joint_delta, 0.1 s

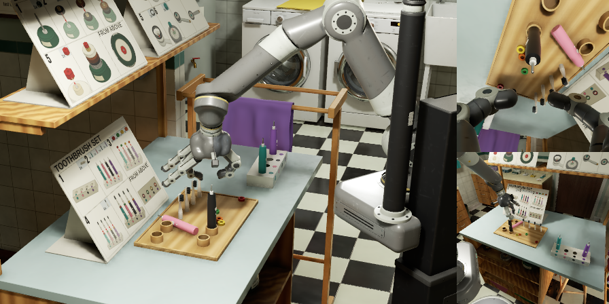R joints -63 24 -11 108 -36 54 -11, 446 374 1022, 31 -15 -94, 43 90 0, 39, tips 0 -32 158, 30 124 157, 0 30 160, -30 125 157. Torso joints 788. Camera -1173 1296 1867, 79 -48 -38, -52 -86 0

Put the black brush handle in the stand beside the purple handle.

R500500502500502498500501t500499500i500500500m500501500r500500500
